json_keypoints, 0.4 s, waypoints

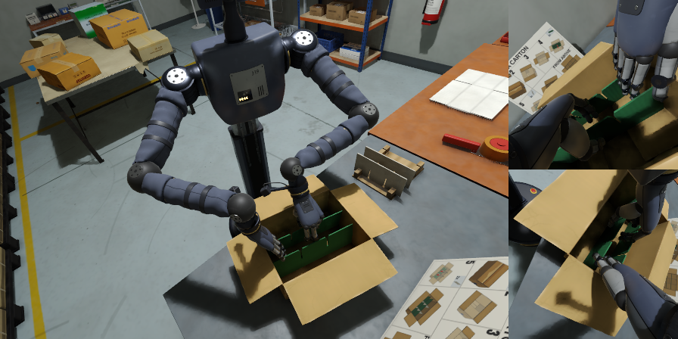R 544 -201 128, 9 -53 -84, 6 85 -53, 30, tips 56 104 75, 26 143 97, 5 153 102, -17 145 98, -40 123 85. L 527 -10 95, -3 -1 -100, -100 -3 3, 36, tips 15 -20 124, 23 -72 125, 6 -70 125, -10 -40 61, -22 -40 55. Base. Camera 925 -214 862, -69 14 -71, 34 93 -15
{"right": {"points": [534.0, -137.3, 229.8, 542.7, -221.9, 141.5, 545.8, -179.8, 115.5], "thumb": [56.0, 103.7, 74.7], "index": [26.3, 143.2, 97.0], "middle": [4.6, 153.3, 101.6], "ring": [-17.4, 145.2, 97.6], "little": [-39.8, 122.8, 84.9]}, "left": {"points": [530.4, -8.4, 214.7, 499.0, -10.8, 95.6, 555.0, -8.8, 94.0], "thumb": [14.9, -20.0, 123.9], "index": [23.4, -71.9, 124.9], "middle": [6.0, -70.4, 125.2], "ring": [-9.7, -40.2, 61.1], "little": [-21.6, -39.9, 55.4]}, "base": [0.0, 0.0, 0.000]}

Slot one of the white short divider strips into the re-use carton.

{"right": {"thumb": [55.0, 103.7, 74.7], "index": [26.4, 143.3, 96.8], "middle": [4.6, 153.4, 101.4], "little": [-39.8, 122.6, 85.5]}, "left": {"points": [529.9, -7.7, 218.6, 499.3, -10.1, 99.4, 553.8, -8.2, 97.9], "thumb": [15.2, -22.0, 124.5], "index": [22.9, -72.0, 125.2], "middle": [6.0, -71.2, 125.2], "ring": [-9.7, -40.2, 65.1], "little": [-21.5, -39.9, 57.4]}, "base": [0.1, 0.0, 0.000]}
